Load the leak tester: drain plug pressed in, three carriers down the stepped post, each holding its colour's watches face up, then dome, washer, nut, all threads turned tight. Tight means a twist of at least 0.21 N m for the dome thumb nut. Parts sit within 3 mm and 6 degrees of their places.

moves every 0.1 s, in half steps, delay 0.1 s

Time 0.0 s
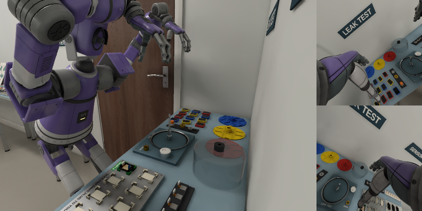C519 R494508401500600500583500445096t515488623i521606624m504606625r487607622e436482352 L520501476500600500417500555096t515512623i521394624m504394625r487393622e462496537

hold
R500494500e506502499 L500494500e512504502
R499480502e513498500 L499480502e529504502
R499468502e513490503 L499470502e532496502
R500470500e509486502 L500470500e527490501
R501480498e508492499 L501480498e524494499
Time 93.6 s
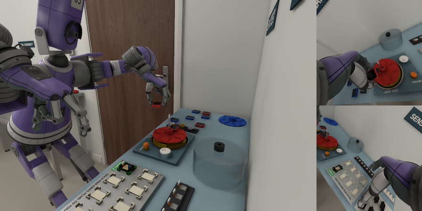C519 R444540333500600500599500486096t515488623i524605624m506606625r490540567e367536307 L493556420501600501404500529033t515478624i524430625m507429625r490457556e485518501

L467500435499536502500
L483500466500520500500
L493500487
L498500496497502500500
hold
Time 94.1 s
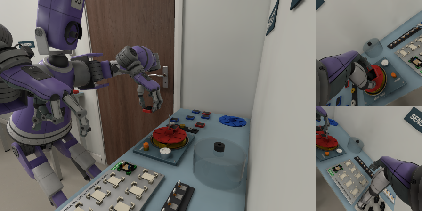C519 R444540333500600500599500486096t515488623i524605624m506606625r490540567e367536307 L488556411501600500412500547033t515478624i524430625m507429625r490457556e487518495

hold
B501500500
B510501500
B525501500
B536501500
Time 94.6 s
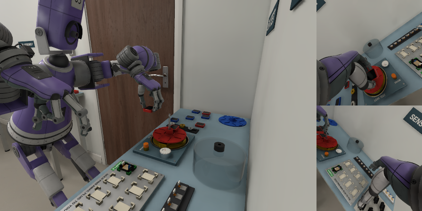C519 R447540332500600500599500486096t515488623i524605624m506606625r490540567e371536305 L492555409501600499412501547033t515478624i524430625m507429625r490457556e492518493

L508504496502500501500t502486497m499507498 B539501500
B530501500
B514500500
hold
hold
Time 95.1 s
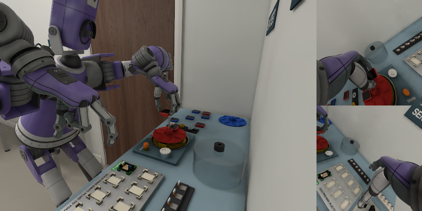C519 R460540326500600500599500486096t515488623i524605624m506606625r490540567e383536299 L504556403500600500412500547033t516478624i524430625m506430625r490457556e503518487

hold
hold
hold
hold
L499510502
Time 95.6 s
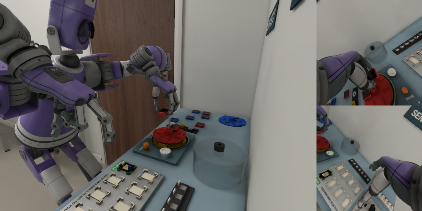C519 R459540326500600500599500486096t515488623i524605624m506606625r490540567e382536300 L503556403500600500412500547033t516478624i524430625m506430625r490457556e502518487

L500524500
L500550500
L502574501
L500586503
L500584503e498540506
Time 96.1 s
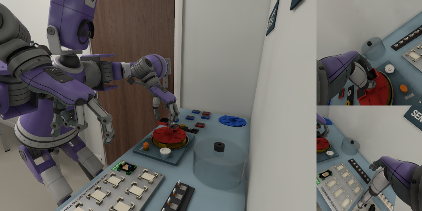C519 R459540326500600500599500486096t515488623i524605624m506606625r490540567e382536299 L503571404500600500412500547033t516478624i524430625m506430625r490457556e503526488

L500560503e498524503
L500534500t500486498
L500512500
hold
L500500500
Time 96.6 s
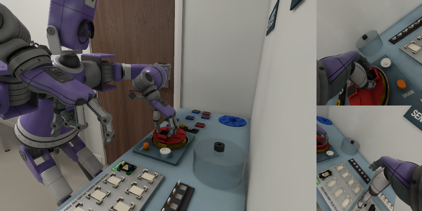C519 R459540326500600500599500486096t515488623i524605624m506606625r490540567e382536299 L504580404500600500412500547033t515478625i524430625m506430625r490457556e502530489

hold
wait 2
L500504500499498502500
L501510498
L501514498502498501500
L500512500
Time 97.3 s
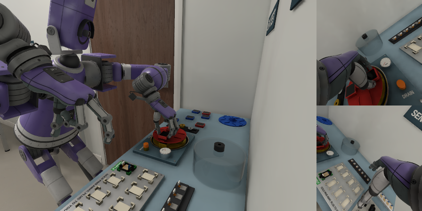C519 R459540326500600500599500486096t515488623i524605624m506606625r490540567e382536299 L504582404499600500411500546033t515478625i524430625m506430625r490457556e503531488

L500508500500500500500
L500506500500502500500
L500504500500502500500
L500500500
hold
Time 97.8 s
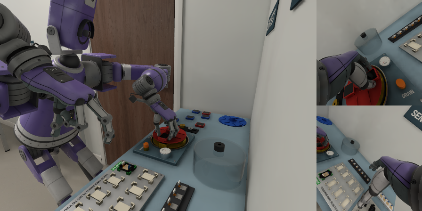C519 R459540326500600500599500486096t515488623i524605624m506606625r490540567e382536299 L504584404499600500411499546033t515478625i524430625m506429625r490457556e502532488

hold
Lt500493499i500503500m500504499
L500498500t501500500i500501500m500501500
Lt500501500i500499500m500499500
L500496500t500501500i500498500m500498500
L500486500t500501500i500497500m500497500
L502474501t500502500i500497500m500497500
